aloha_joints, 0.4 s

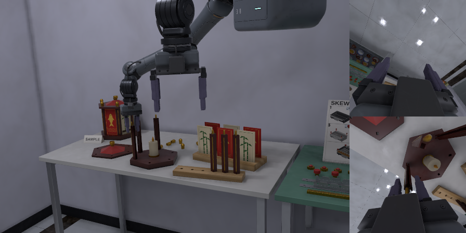R joints 22 48 -17 45 -67 -33 142, 407 -587 178, 0 1 -100, -100 -1 0, 38. L joints 115 55 -128 112 -69 7 -147, 440 330 462, 0 0 -100, 94 -34 0, 94. Torso joints 728. Base. Camera 681 1125 628, -27 -94 -23, -96 29 -5
[2.014, 0.965, -2.238, 1.960, -1.207, 0.119, -2.559, 1.00, 0.376, 0.838, -0.300, 0.785, -1.161, -0.570, 2.472, 0.41, 0.728, 0.000, 0.000, 0.000]

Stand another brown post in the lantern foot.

[2.014, 0.965, -2.238, 1.960, -1.207, 0.119, -2.559, 1.00, 0.334, 0.885, -0.249, 0.914, -1.258, -0.587, 2.580, 0.41, 0.728, 0.000, 0.000, 0.000]
